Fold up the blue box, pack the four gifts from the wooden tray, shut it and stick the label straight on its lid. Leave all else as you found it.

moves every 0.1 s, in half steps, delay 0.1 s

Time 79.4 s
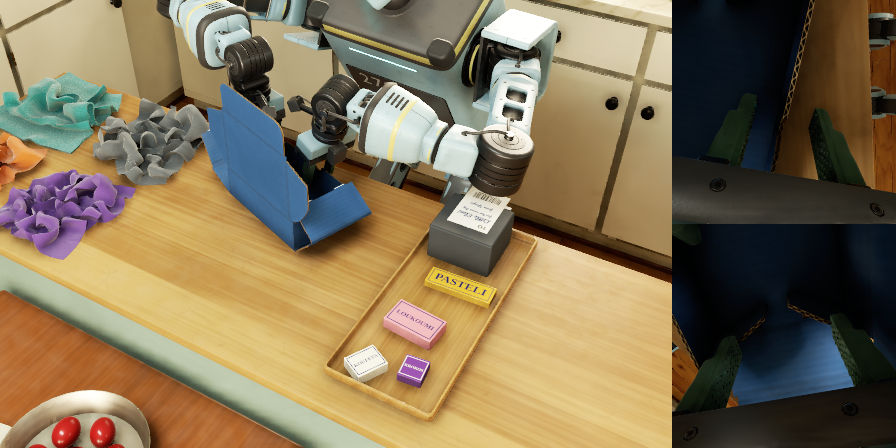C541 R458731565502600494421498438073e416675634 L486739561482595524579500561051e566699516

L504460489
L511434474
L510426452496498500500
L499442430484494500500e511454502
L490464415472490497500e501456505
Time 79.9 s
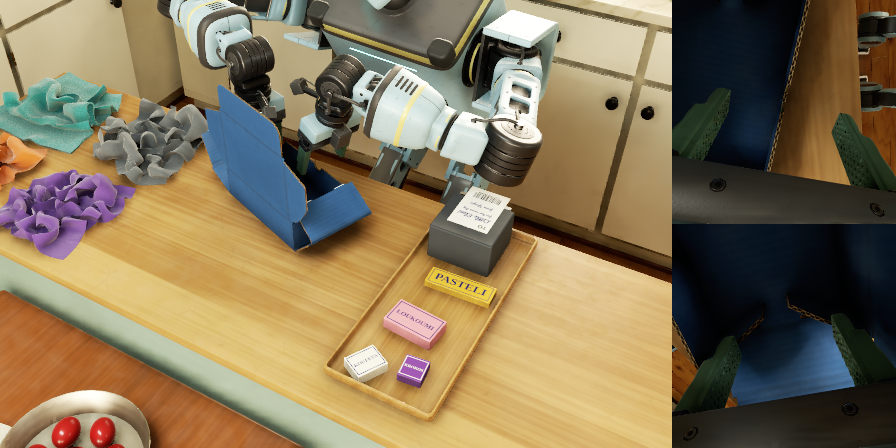C541 R458731564501600494421497439075e417675633 L488726555481596522579501562084e568693516

L485472408467488497500e498456508
L489472405467488497500e498462508
L498476408472490497500
L513484410478492498500
L535500414
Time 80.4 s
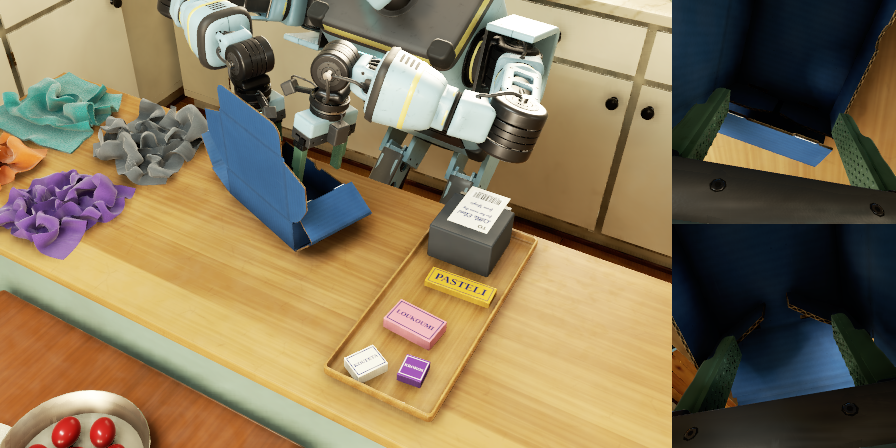C541 R458731564501600493421497439075e417675633 L487717532482598494572517567084e569683517

L550520418496498500500
R501540503 L554540428
L543560442e559530491
L524580463
L506576485
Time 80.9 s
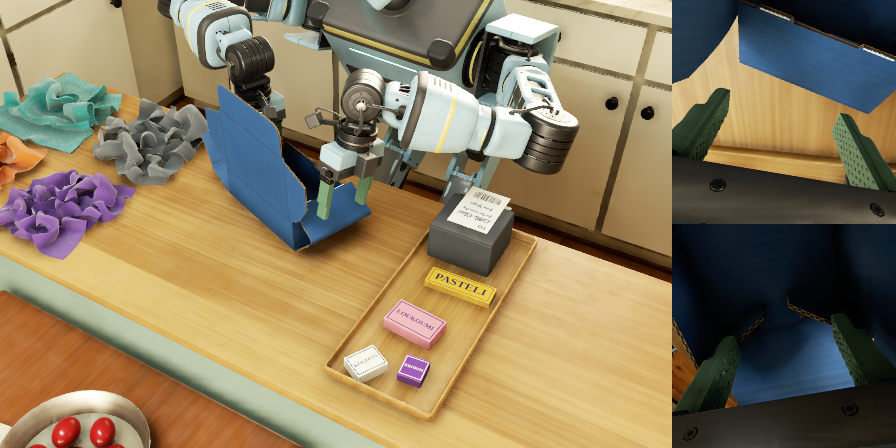C541 R458731564501600494421497439075e417675633 L498723512482598488571521567084e583688514

L492542505
L483504518
L476482525
L478480522
L487490511
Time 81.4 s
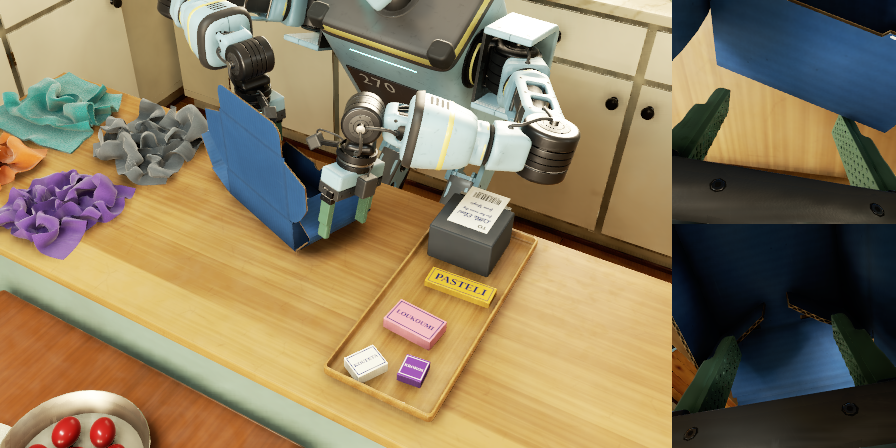C541 R458731564501600494421497439075e417675633 L497731514482598488571521567084e583692514

L495498501
hold
hold
L496500500
R501540505 L486494512496502500500
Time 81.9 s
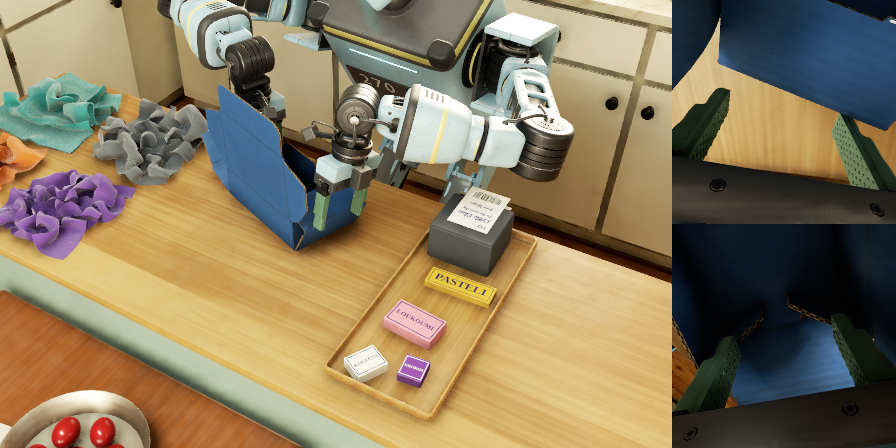C541 R458731564501600494421497439075e417675633 L496730515482598488571521567084e581691514

L474484524490504501500
R503540506 L472472528491502504500
R505540508 L476466525492500505500e483474506
L476474530493500508500e483478506
L472490535492500509500e481488505
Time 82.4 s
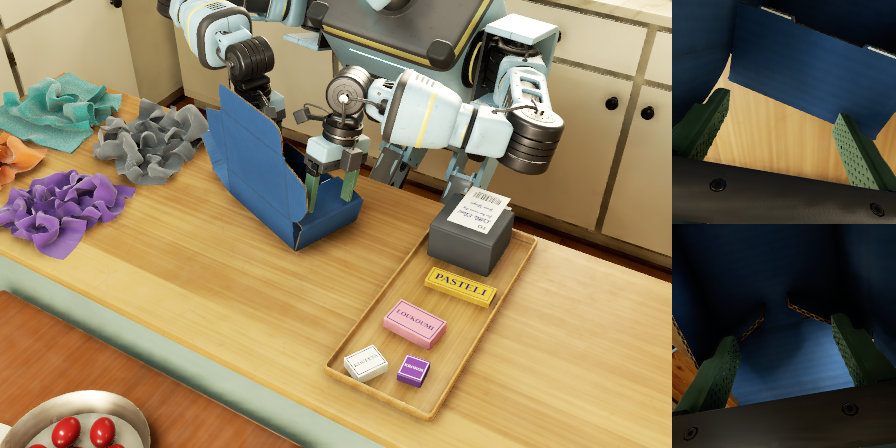C541 R458731564502600494421497439074e416675633 L491725521480596482572527565084e576687515

L474514533491500511500e485500503
L474530529491502511500e483510502
L472534528492502509500
L472528528492504509500
L471538522492502509500
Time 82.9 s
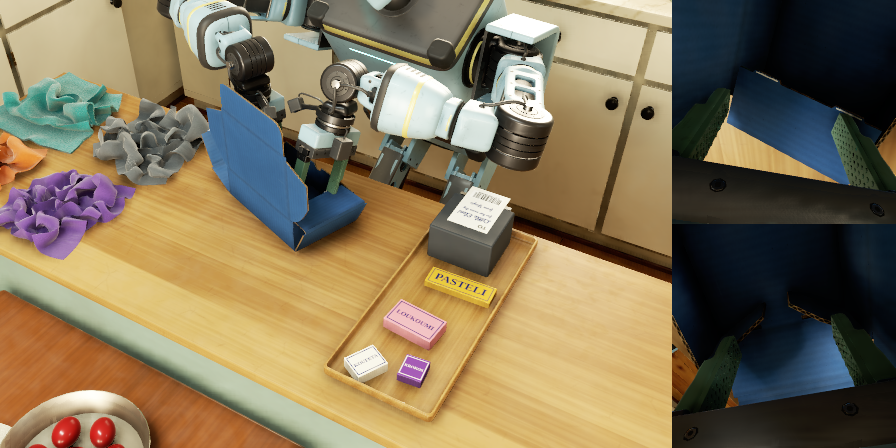C541 R458731564502600494421498439074e416675633 L484726530471592474569539561084e571686516

L477546512494500510500
L485556498499502509500
L492568490502504508500
L497572482503506506500
L501572475501510505500
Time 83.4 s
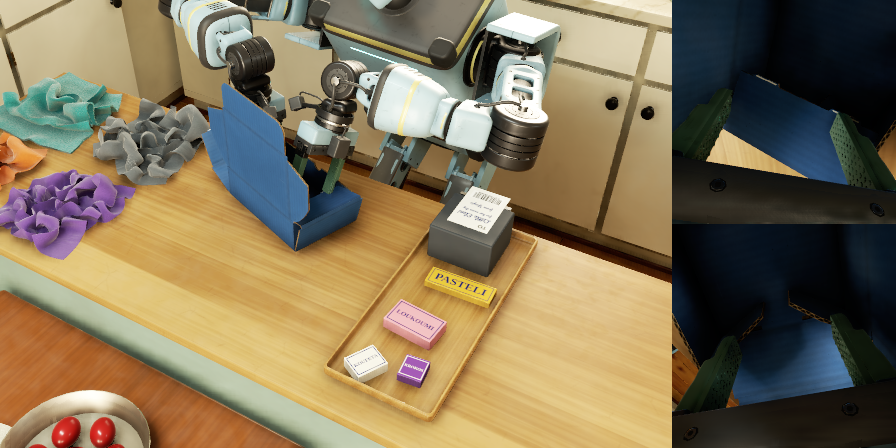C541 R459731564502600493421497439073e416676633 L483727533468590470570544556080e570687516

R494504494503500499500 L495504492500498500500
hold
L492506493494498506497
hold
hold
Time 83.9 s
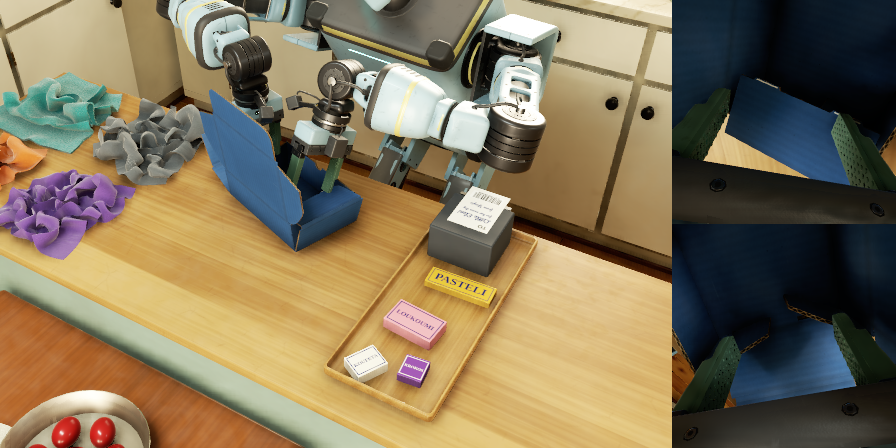C541 R458731563502600493420497439076e416676633 L482727533469591472571542557081e569687516

hold
R502514504499498497494 L503510488502486501500
R503518506499496495500 L507512483504470500500
R502522508 L510512483505464499500
R501524505501498498500 L511512486507462500500
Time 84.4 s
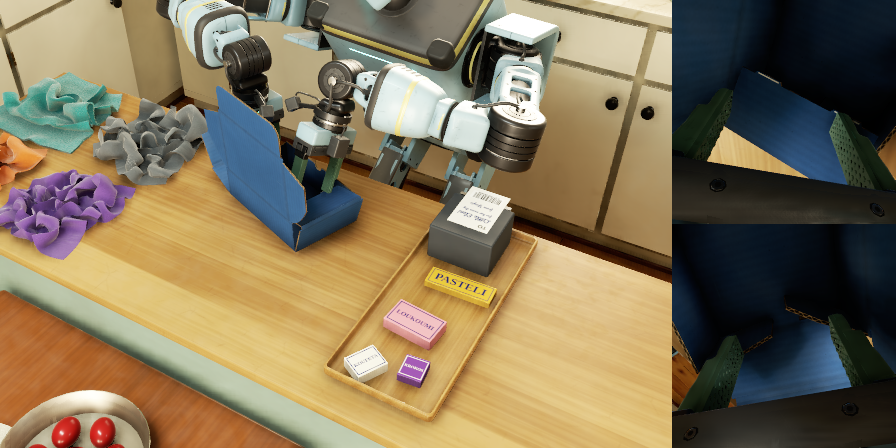C541 R458731564504600492421498439070e416676634 L483727532471591470564541564080e569687516

R503528506501500498500 L513512487505464499500e495498501
R502530508501500498500 L512512488505464499500e491492504
L512510491505464499500e495498501
L512510491506464497500e489500503
L512512491506464497500
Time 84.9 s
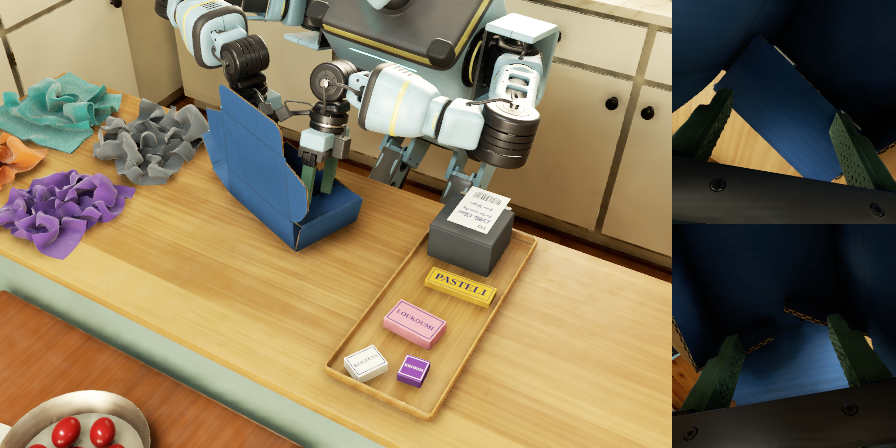C541 R458731564505599490421498438068e415677636 L486727529483593468539537584079e567686517

R502530508503498499500 L514510492506464497500
L513510494508464498500
L512512495510464499500
L512512495512464500500
L509512496512464500500
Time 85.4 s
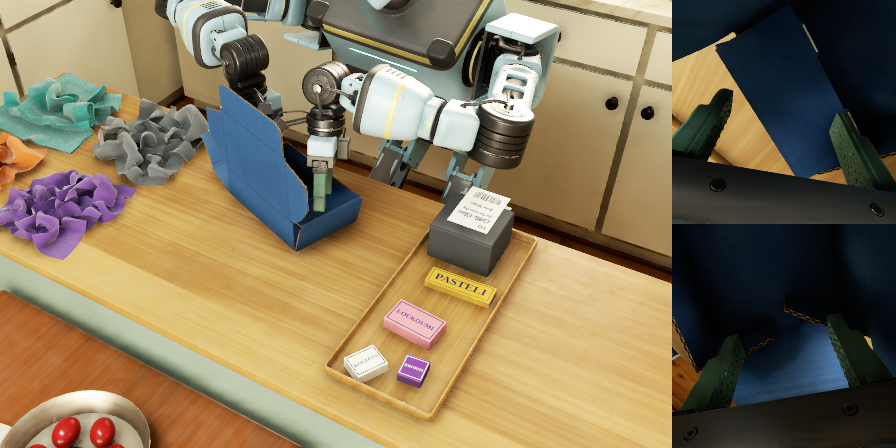C541 R458731564505599489421498438068e414677636 L489728527495596471510529595080e565686517

L509512496510464499500e502494501
L508512495511464502500e506484501
L506512494512468503500e510492499
L503514495513474505500e514502496
L503514495513476505500e515510495
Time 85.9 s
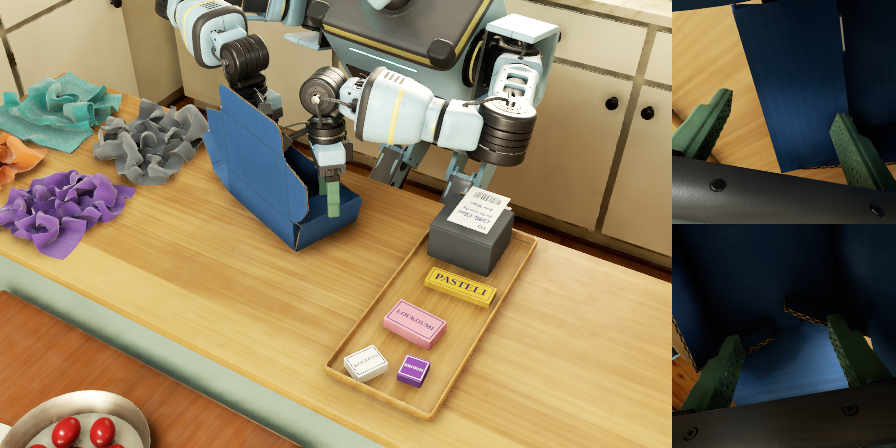C541 R458731564505599489421498438068e414677636 L492730527502598481482519596080e566685517

L501514494513476505500
L501512494513476505500
L501514494513476505500
L501514494514476508500
L500514496514478508500
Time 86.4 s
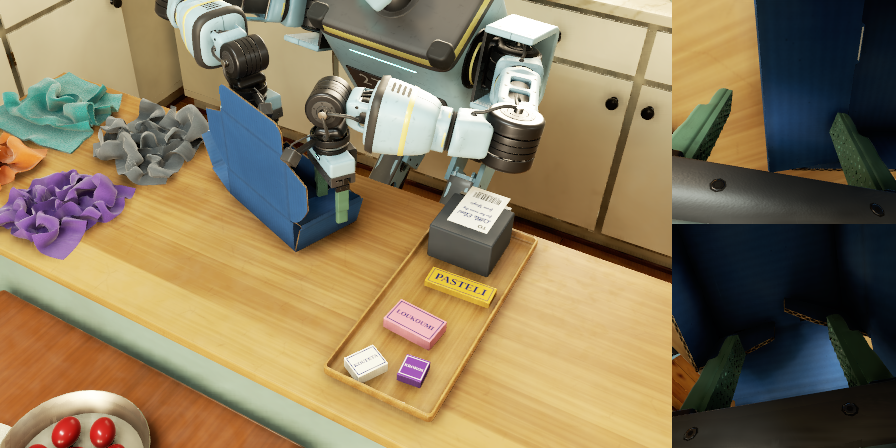C541 R458731564505599489421498438068e414677636 L493731526499600497459503591081e569688516

L500514496513480510500
L500516496514480511500
L500516496514480511500
L500514496513482510500
L499512495507488504500
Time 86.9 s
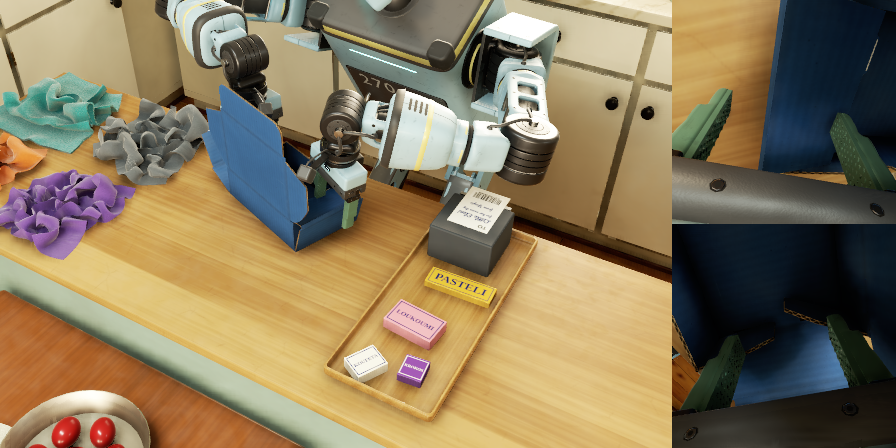C541 R458731564505599489421498438068e414677636 L494733527491599510445486582081e576693514

hold
hold
hold
R505530508504500500507 L497502494498498499469
R505528508 L495498492
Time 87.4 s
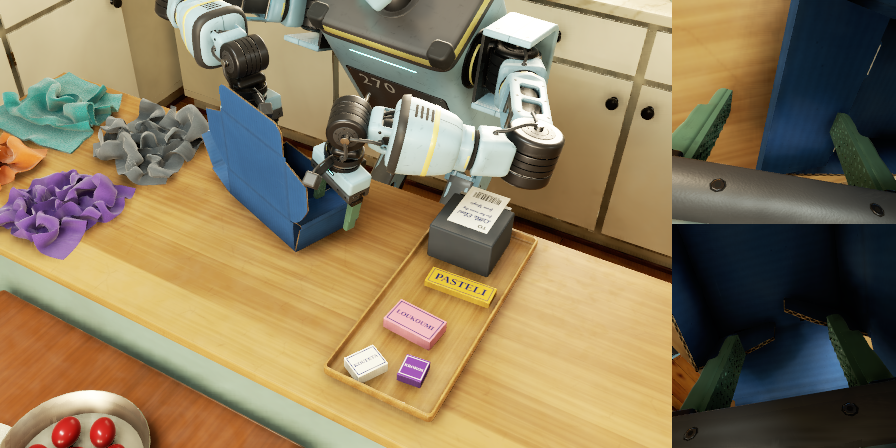C541 R458731564505599490421498438069e414677636 L494734527486598515441480578081e577694514

R507530509 L495498497
R507528509 L497502498497498498500
L495506501491498495500
L489506510488500493500
L484510516487500490500
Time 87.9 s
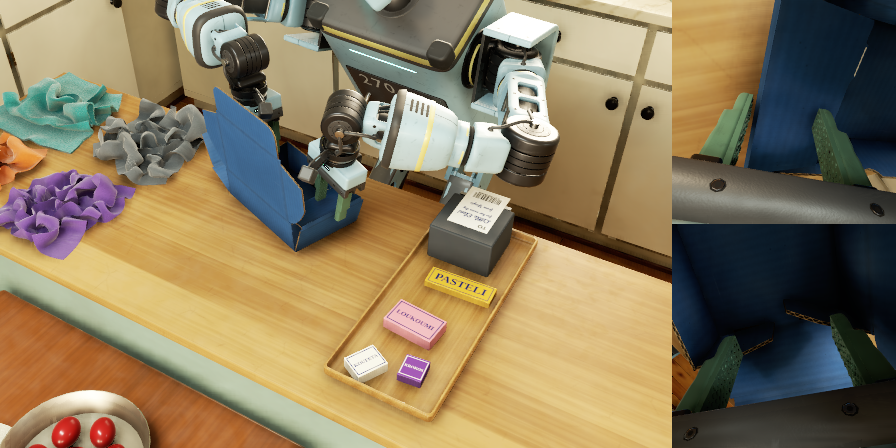C541 R458731564505599490421498438073e415677636 L492732528488599512440483578050e575693514

L485510517487500487500
L490504508
L496500502497500498500
hold
hold
